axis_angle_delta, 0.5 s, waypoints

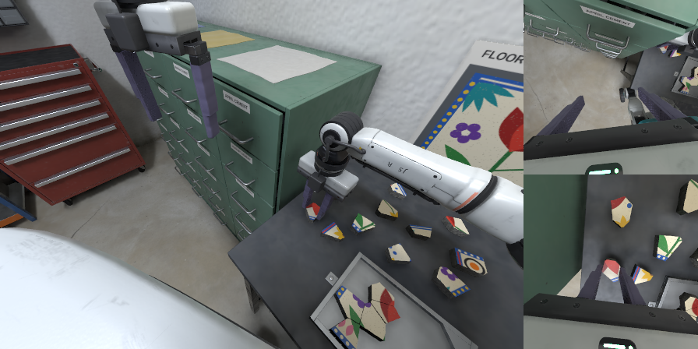R 485 25 39, 0 1 -100, -40 -92 0, 40. L 374 303 312, 0 0 -100, 0 -100 0, 128. Base. Camera 143 33 500, 63 29 -72, 41 -91 0

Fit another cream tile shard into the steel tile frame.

right position: -2.4 -3.8 3.5; rotation: 0.00 0.00 1.00 25.7; gripper: 3.1
left position: 0.0 0.0 0.0
base: 0.0 0.0 0.0
